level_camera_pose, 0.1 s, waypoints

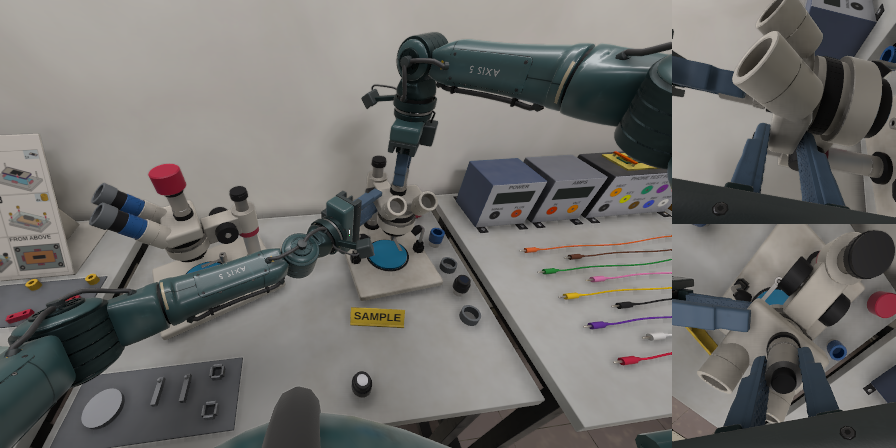R 131 300 496, 0 100 2, 38 -2 92, 26. L 80 354 480, 69 -2 73, 0 100 2, 26. Base. Camera 1303, 0 65 76, 100 0 0
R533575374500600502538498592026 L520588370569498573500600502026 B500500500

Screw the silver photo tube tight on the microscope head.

R533574374500600502537498593036 L520588370569499573500600502000
